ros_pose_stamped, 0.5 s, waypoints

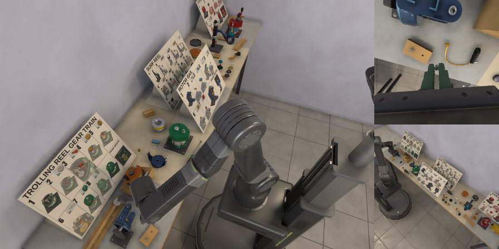R 391 285 891, -1 1 -100, 38 -93 -1, 8. Base. Camera 150 523 1822, 24 -59 -77, -92 -38 0
pose: {position: {x: 0.3907, y: 0.2845, z: 0.8906}, orientation: {x: -0.981, y: -0.193, z: 0.005, w: 0.005}}
gripper: {position: 0.0080}
base: {forward: 0.0000, left: 0.0000, turn_left: 0.000}

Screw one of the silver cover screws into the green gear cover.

pose: {position: {x: 0.4317, y: 0.0971, z: 0.9361}, orientation: {x: -0.999, y: -0.036, z: 0.012, w: 0.003}}
gripper: {position: 0.0002}
base: {forward: 0.0001, left: 0.0001, turn_left: 0.000}
